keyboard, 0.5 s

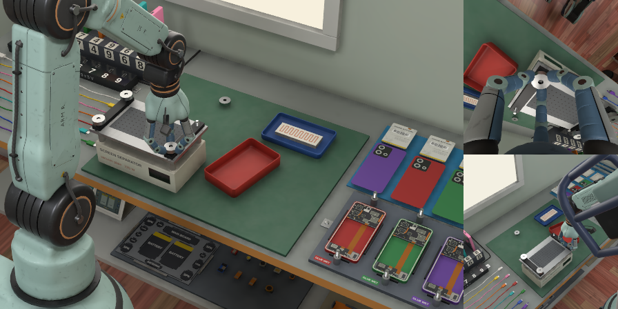R -150 1081 1253, 0 100 0, -89 0 46, 21, tips 0 -18 147, 16 10 146, -16 11 146. Base. Camera 1222, -1 66 75, 100 2 0

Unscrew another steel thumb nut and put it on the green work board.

> q56 x15 middle -1 -1 0
